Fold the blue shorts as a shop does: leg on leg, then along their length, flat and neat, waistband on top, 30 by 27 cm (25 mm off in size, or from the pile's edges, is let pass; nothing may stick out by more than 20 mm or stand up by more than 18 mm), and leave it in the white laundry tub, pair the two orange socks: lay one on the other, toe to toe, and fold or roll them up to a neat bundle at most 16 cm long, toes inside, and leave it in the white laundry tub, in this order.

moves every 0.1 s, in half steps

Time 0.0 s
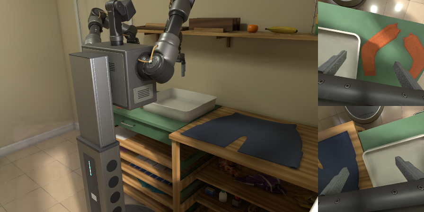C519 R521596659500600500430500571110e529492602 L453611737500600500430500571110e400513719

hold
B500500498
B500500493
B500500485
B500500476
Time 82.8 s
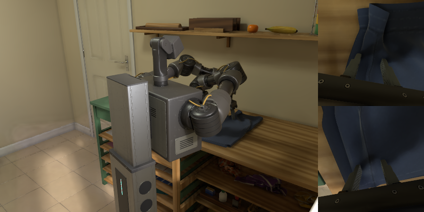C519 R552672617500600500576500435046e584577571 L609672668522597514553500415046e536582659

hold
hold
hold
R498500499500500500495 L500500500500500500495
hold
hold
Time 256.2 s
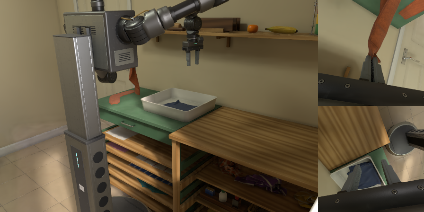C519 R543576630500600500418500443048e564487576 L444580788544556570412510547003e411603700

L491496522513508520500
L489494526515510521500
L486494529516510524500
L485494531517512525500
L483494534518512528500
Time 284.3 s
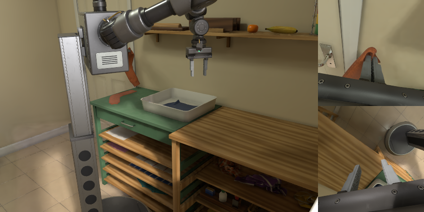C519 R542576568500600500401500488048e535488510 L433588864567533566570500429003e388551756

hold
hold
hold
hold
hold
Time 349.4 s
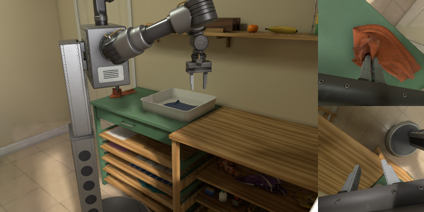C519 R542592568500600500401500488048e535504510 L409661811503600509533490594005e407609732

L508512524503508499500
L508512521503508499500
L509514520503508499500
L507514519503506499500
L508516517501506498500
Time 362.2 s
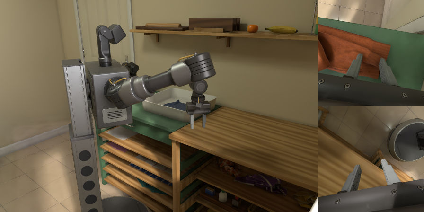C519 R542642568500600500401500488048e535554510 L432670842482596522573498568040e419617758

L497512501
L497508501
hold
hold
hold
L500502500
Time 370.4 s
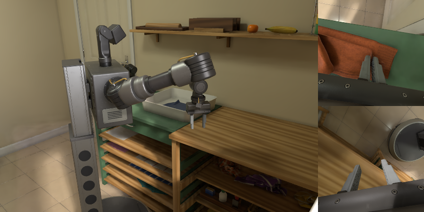C519 R543642568500600500401500488048e535554510 L429673841483596522574498568006e416620758

L496500495497500501508
L496494495496500502500
L498490496497500505525
L503486499496500507500
L511486505497500508523
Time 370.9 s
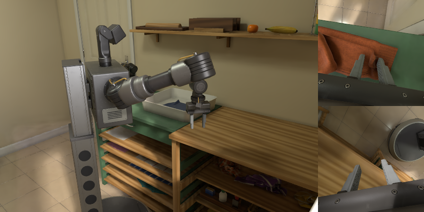C519 R542642568500600500401500488048e536554510 L429671840480596519574502568037e417619758

L515490510497500508500
L518496513497500508500
L516500512499500506500
L513504510
L506506506
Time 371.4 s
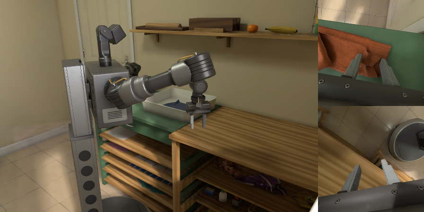C519 R543642568500600500401500488048e535554510 L432670842475595518573507568044e424611760

L501508503
hold
hold
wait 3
L500502500
L500506500
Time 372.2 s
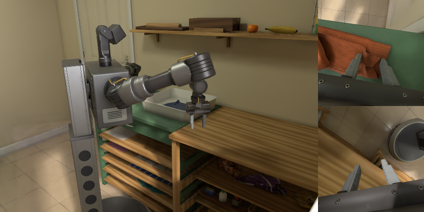C519 R542642568500600500401500488048e535554510 L432671843475595518573506568044e425611760

L500510500
L499512502
L499512502
L497510501
hold
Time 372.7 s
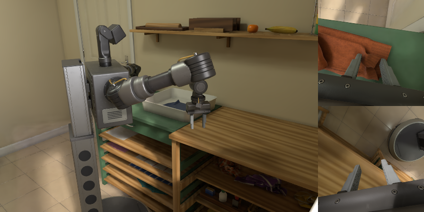C519 R542642568500600500401500488048e535554510 L432673843475595519574506567044e426610760

hold
hold
L497508501
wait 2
L497508501499500502497
L496510500
L495510497499500502495
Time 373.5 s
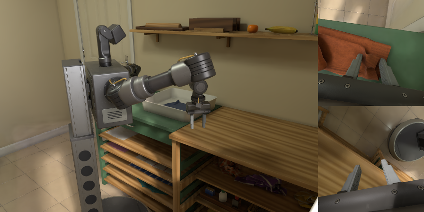C519 R542642568500600500401500488048e535554510 L433673843475595519574506567041e426610760

hold
L493508496499498502496
L492510495
L492510495496500502495
L492510495
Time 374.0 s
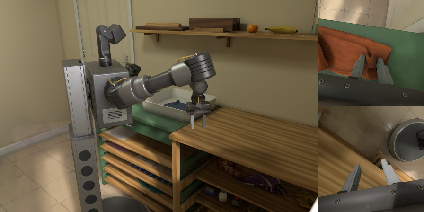C519 R543642568500600500401500488048e535554510 L432673843475595519574506568028e424612759

L493508493497500501496
L493510493499500502500
L492510495499500502495
hold
L493510496497500501495
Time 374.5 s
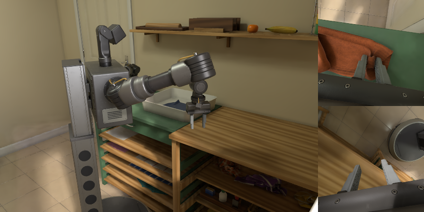C519 R543642568500600500401500488048e535554510 L431673842475595519574506567020e423613759

L494510494
L493510493499500502494
hold
L493510496499500502497
L492510495
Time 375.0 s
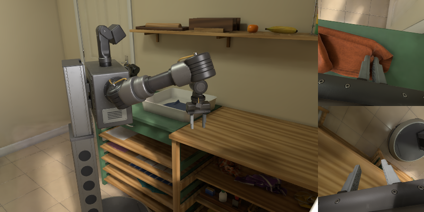C519 R542642568500600500401500488048e535554510 L430673841475595519574506567008e421615759

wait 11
L495512497
hold
L495510497
L497510498
hold
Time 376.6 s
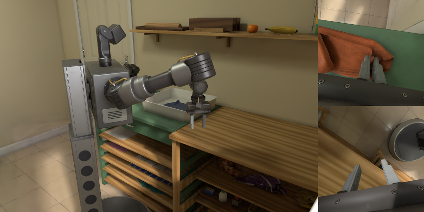C519 R543642568500600500401500488048e535554510 L430673841475595519574506567007e420615759

hold
L497512498
hold
L497510498
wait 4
L497512498
hold
L497510498
hold
hold
hold
L497512498
hold
L497510498
hold
hold
hold
L497512498
hold
L497510498
hold
hold
hold
L497512498
hold
L497510498
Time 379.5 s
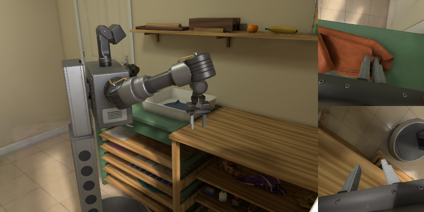C519 R543642568500600500401500488048e535554510 L430673841475595519574506567007e420615759

hold
hold
hold
L497512498
hold
L497510498
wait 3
L498504499
L497506498
L497502498499498497500
L496492495501498494500
L496484495503498492500
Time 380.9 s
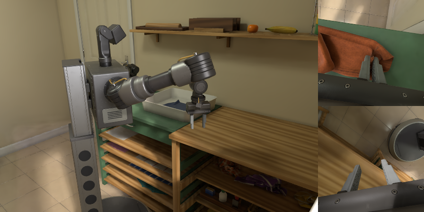C519 R543642568500600500401500488048e535554510 L430673840477595519573504568007e419616759

L494478494504498490500
L494474494505498489500
L494472494503496488500
L493472493504496486500
L492472490504496486500
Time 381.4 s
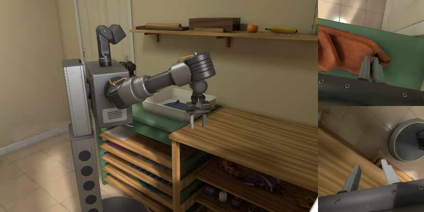C519 R542642568500600500401500488048e535554510 L428667839484596521572496570007e415619758

L490472489504496486500
L490474486502494485500
L490474486504494486500
L488476485505494489500
L487480487504494490500
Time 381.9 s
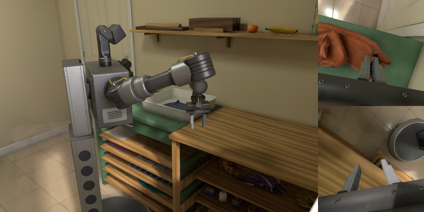C519 R542642568500600500401500488048e535554510 L426660836496597526567484572006e414623757

L488484485504494490500e515524491
L489484488504496490500e521526489
L491488487504496493500
L493494493
L496498495501498498500
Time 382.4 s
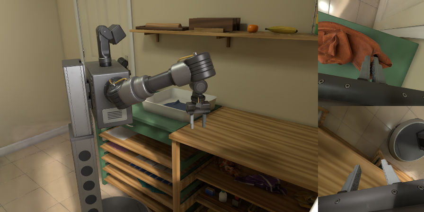C519 R542642568500600500401500488048e535554510 L423657833502596528563477574006e418628755

L498500499
hold
L500500500499500502500
hold
hold
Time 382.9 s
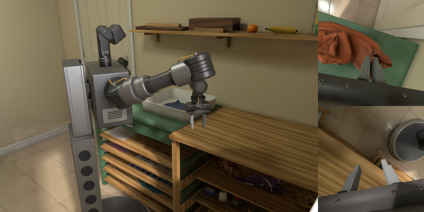C519 R542642568500600500401500488048e535554510 L423657833501596528563477574006e418628755

L500500500
R500496500
R500492500e500490500 Le495498497
R500486500e500484500 Le493494496
R500480500e502480501 Le490490494
R498478499e500478500 Le489488495
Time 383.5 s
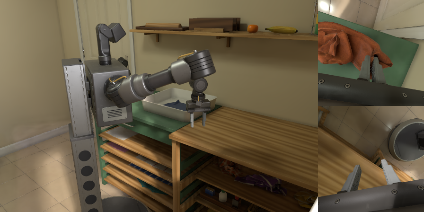C519 R542640568500600500401500488048e535551510 L423657833501596528563477574006e417627754

R500472500e500472500 L500502500e485486493
R501468498e500468500 Le484484492
R500464500e500464500 Le482480491
R498462499e500462500 Le482478491
R498460499e500458500 Le480476490
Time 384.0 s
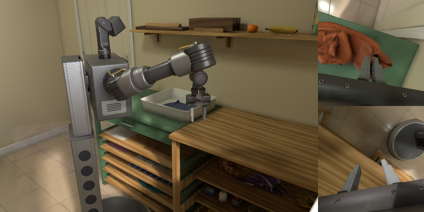C519 R542631568500600500401500488048e535543510 L423657833501596528563477574006e413622752

R500456500e500456500 L501500498501500498500e480472490
R500454500e500454500 Le480470490
R500452500e500454500 Le480470490
R500452500e500452500 Le482468491
R501450498e498452499 Le484468492
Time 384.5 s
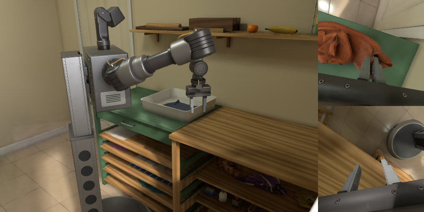C519 R542620568500600500401500488048e535532510 L423657833502596528563477574006e408615750

R501450498e498452499 Le486468492
R500452500e498454499 Le488468493
R500452500e500454500 Le488466493
R500454500e500454500 Le490464494
R500456500e500456500 Le493464493
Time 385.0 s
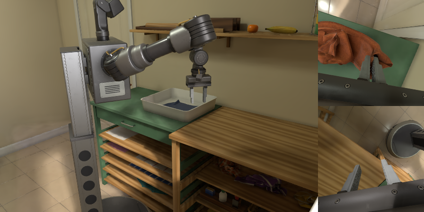C519 R542608568500600500401500488048e535520510 L423657833502596528563477574006e405606748

R500460500e502458501 Le494464494
R500462500e502460501 Le494462494
R500466500e502462501 L500498500e496462495
R500470500e502468501 Le499468497
R498474499e500472500 Le499476497
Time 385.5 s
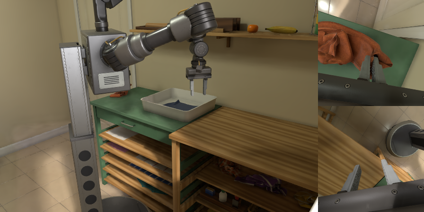C519 R543599568500600500401500488048e536510510 L423657833502596528563477574006e404597747

R498478499e500478500 Le501482498
R500482500e499482497 L500498500
R500486500e500488500
R501492498
hold
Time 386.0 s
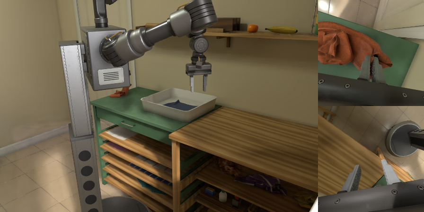C519 R542595568500600500401500488048e536507510 L423657833502596529563477574006e404594747

hold
hold
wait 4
L496494495501500498500
L492490490502498497500
L488488485503496492500
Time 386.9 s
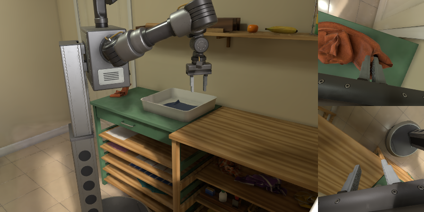C519 R543595568500600500401500488048e535507510 L422656832503596529562476574006e403595746

L486486484503496492500
L485486483504498493500
L484490480505498492500
L482494479504496490500
L480496478504496490500
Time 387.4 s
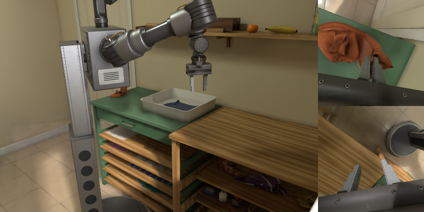C519 R543595568500600500401500488048e535507510 L419653829508594532559469575006e399602740

L480498478505496489500
L480502476505498489500
L481502474505498489500
L481502474505498489500
L483502475505496489500
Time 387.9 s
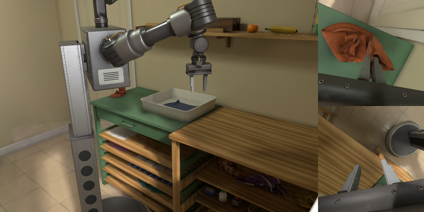C519 R542595568500600500401500488048e535506510 L413653822517592537553460575006e397609734

L483502478504498490500
L485508479504498490500
L485510479504498490500
L487512480504496493500
L488512481504496493500
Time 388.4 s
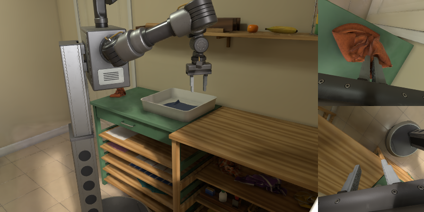C519 R542595568500600500401500488048e535506510 L410655817523588540548453575006e396614728

L490514482503498495500
R500500500 L491512485503498495500
L494506491
L497502498501500498500
hold
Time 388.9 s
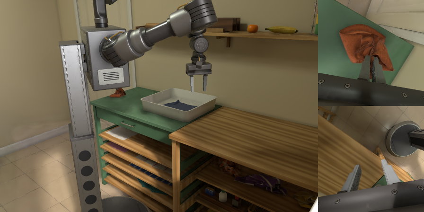C519 R542595568500600500401500488048e535506510 L408657814525587543545450574006e395617723

hold
hold
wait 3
L501502498493500503500
L499504497489500507500
L498504499484500511500
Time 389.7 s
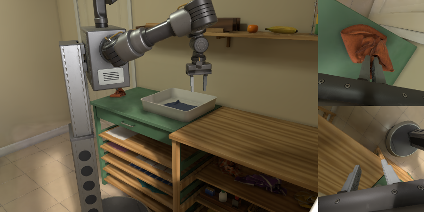C519 R542595568500600500401500488048e535506510 L408658814523589538547455576006e395615725

L497504498480502513500
L497504498477502514500e512466541
L495506497477500514500e519470538
L498506496477500514500e523472535
L498506496476502516500
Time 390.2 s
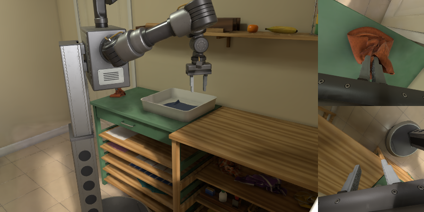C519 R542595568500600500401500488048e535507510 L407659813513597522551474582006e398608734

L498504496477502514500
L497504498478500512500
L497504498481500512500
L497504498484500511507
L497504498487500509500
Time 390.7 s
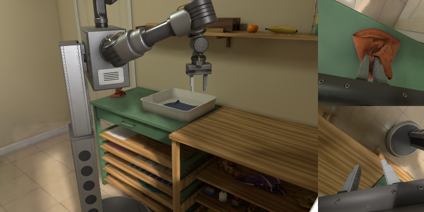C519 R542595568500600500401500488048e535507510 L406661813502600504553496584014e399600742

L498502499489500507510
L501502498490500505500
L499500497491500506504
L497502493491500506500
L494502491489500507500
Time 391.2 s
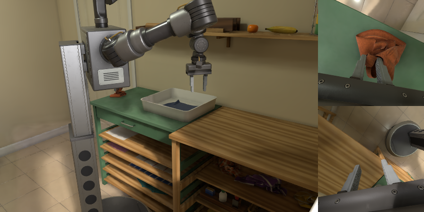C519 R542595568500600500401500488048e535507510 L406661812497600496553505584024e399595746

L491502487487500509500
L491500485487500509500
L490500482489500507500
L488502481490500505500
L488504481
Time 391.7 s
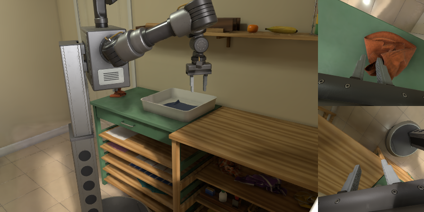C519 R543595568500600500401500488048e535507510 L403662808491598485553518583024e400592748

L487502480
L487502480
L487502480
L488502481e501522484
L489502479
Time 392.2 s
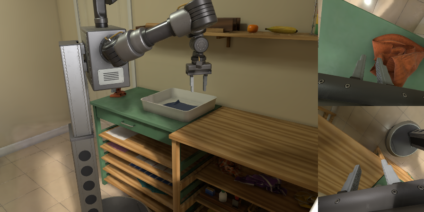C519 R542595568500600500401500488048e535506510 L400663804491598485553518583024e399596745

L488502481
L490502482
L493502489
hold
L498500499
hold
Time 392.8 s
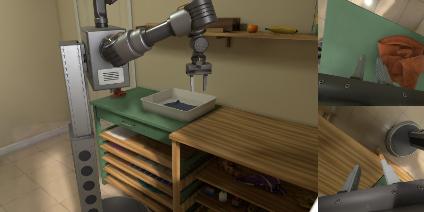C519 R542595568500600500401500488048e535506510 L398663800490598485553518583024e399599742

hold
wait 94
L500498500500500500488
L502490501501504498500
L502480501504508498500e517508496
L503474502505512496500e526512493
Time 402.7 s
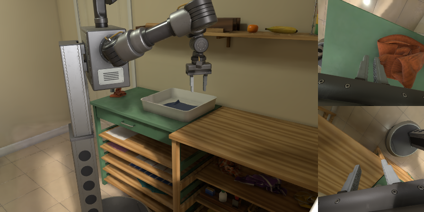C519 R542595568500600500401500488048e535506510 L398660800491599487556516581012e401600742

L503472502507512497500e531516491
L500472504507512497500e536528480
L501474503505512496500e540544466
L505474503506514494500e535538467
L507476504508518495500e527524479
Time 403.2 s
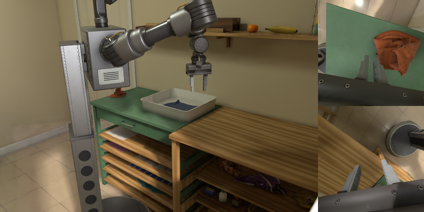C519 R543595568500600500401500488048e536506510 L399654801494600493565509575012e409607737

L506480506508520495500e517510492
L506484509505522496500e511504497
L508484510503524495500e509498501
L510486514503528495500
L512486515503530495500
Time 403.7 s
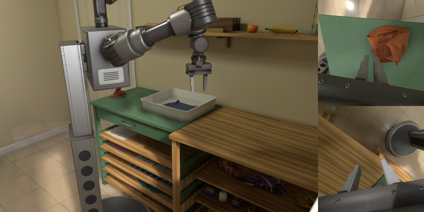C519 R542595568500600500401500488048e536506510 L401650803497600497578504562012e413607736

L514486516502532497500
L515488517502534497500
L516488520501536498500
L518490521501538498500
L518492521501538498500
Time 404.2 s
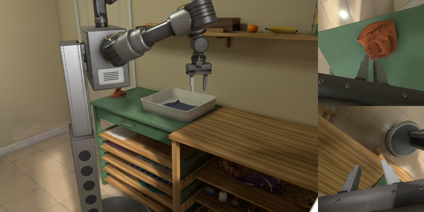C519 R542595568500600500401500488048e536506510 L405647808499600499593501536012e413603740

L517494518501538498500
L517498518501538498500
L516498520501538498500
L518500521500538500500
L520500522500538500500
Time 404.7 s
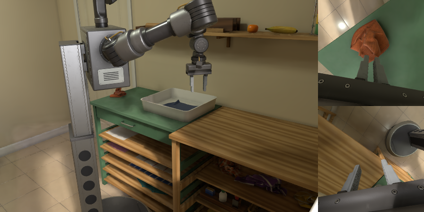C519 R542595568500600500401500488048e536506510 L410647813499600500600501501012e409597745

L520502522498536499500
L520504522499534497500
L518504521501532498500
L517504518501530498500
L515504517500528500500
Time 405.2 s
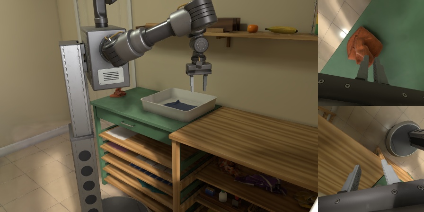C519 R542595568500600500401500488048e536506510 L414648818500600499596500473012e405589750

L513506513500524500500
L511506512500522500500
L511510509501518498500
L506512509501516498500
L506518506500514500500
